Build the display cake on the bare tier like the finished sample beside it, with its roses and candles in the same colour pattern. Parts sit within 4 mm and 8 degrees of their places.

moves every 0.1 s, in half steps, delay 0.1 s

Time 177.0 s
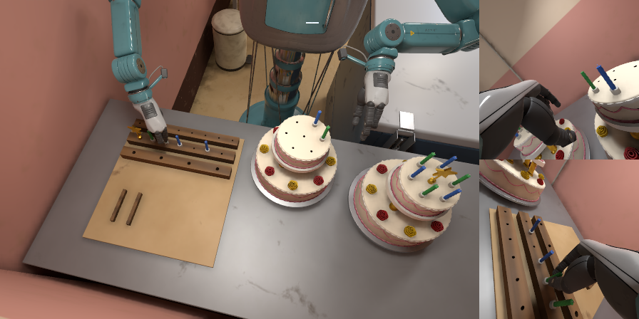C563 R438691368499600500540500408000t515535625i516555626m507543574e422618456 L573652351487588455506546589038t515489624i515417626m506456574e652628410

R498498500
R498488500t501509498i501493498m500500497e496488500
R500472500m500500497e492480503
R500446500t500507498m500500497e487472509
R500424500e485466513
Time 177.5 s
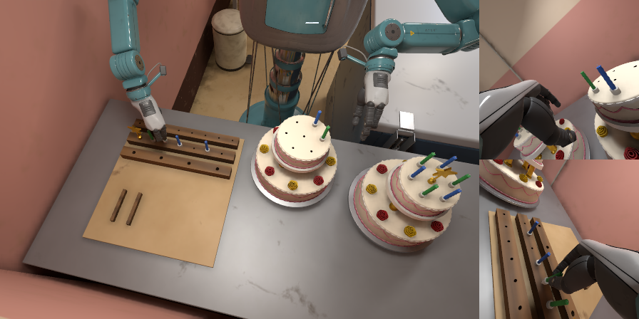C563 R438685368499600499540500408000t515536624i516555626m507544569e421615457 L573653350487588455506546589038t515489624i515417626m506456574e652628410

R500404500m500500497
R502394500
R510390499
R522394498m500501498
R546406495500496498500
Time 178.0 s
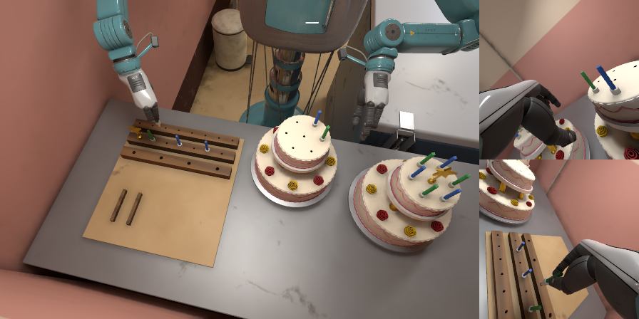C563 R440657368499600499540500408000t515536624i516555626m507544566e417605460 L573652351487588455506546588038t515489624i515417626m506456574e652628410

R569420493500490498500
R589438490500488498500e510476467
R599454491500488500500
R603460491500488500500
R605462491500488498500
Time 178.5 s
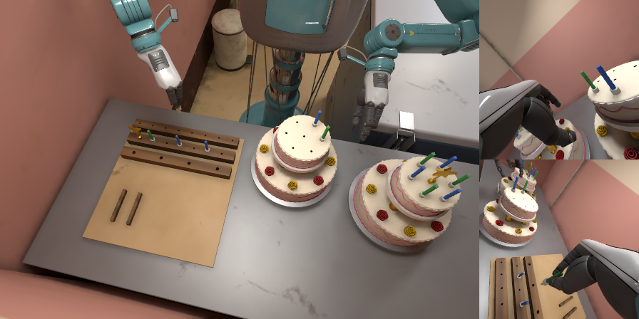C563 R463641366500600499549499413000t515536624i516555626m507545565e420600451 L573653350487588455506546589038t515489624i515417626m506456574e652628410

R605462489500488498500
R603460489500488498500
R603460489500488498500e540480441
R605462489500486498500e542476445
R605464491500486498500
